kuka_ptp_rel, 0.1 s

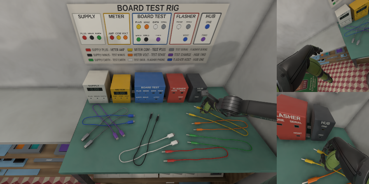R joints 87 90 -118 105 -145 36 -79, 429 -505 28, 22 21 -95, 70 -72 0, 0, tips 18 38 105, 19 57 107, 6 45 63, -10 43 56, -22 42 51. L joints 112 96 -88 142 81 -81 46, 332 326 259, 0 0 -100, -100 0 0, 96, tips 15 12 123, 21 -106 124, 4 -106 125, -13 -107 122, -28 -104 102. Torso joints 460. Base. Head -19 42. Camera 100 -28 586, 70 -24 -67, -32 -95 0

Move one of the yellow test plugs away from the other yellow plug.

R: PTP_REL {A1 0.12, A2 0.15, A3 0.23, A4 0.14, A5 0.40, A6 0.22, A7 -0.47}
R: SET_thumb({thumb_x -0.1, thumb_y -0.9, thumb_z 1.1})
R: SET_index({index_x -0.6, index_y 1.5, index_z 1.1})
